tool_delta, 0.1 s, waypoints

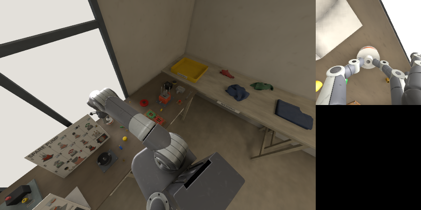R -505 934 521, 0 100 0, -22 0 98, 21, tips 0 -24 175, 30 117 163, 0 21 177, -30 118 163. Base. Camera 1786, 0 80 60, 100 0 0

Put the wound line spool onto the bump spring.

R500500500500500500486t500514495i500490506m500481493r500490507 B500500500
